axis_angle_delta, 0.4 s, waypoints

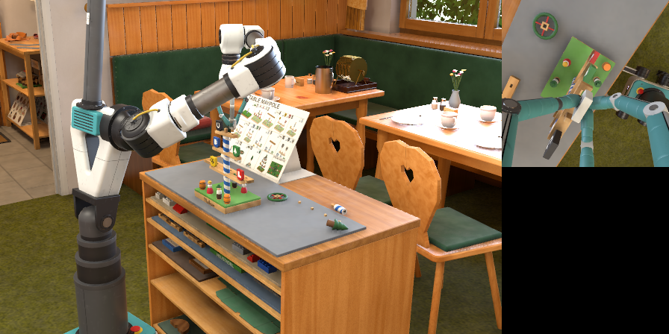R 477 -133 1066, 0 0 -100, -98 18 0, 8, tips 0 -13 199, 7 6 198, -6 6 198. Base. Camera -986 -1655 1628, 68 66 -32, 70 -72 0

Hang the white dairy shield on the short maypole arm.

position: 0.1 -0.1 -0.1; rotation: -0.72 -0.69 -0.05 0.3; gripper: 0.0; thumb: 0.0 0.6 -0.2; index: -0.2 -0.4 -0.1; middle: 0.2 -0.5 -0.1
base: 0.0 0.0 0.0
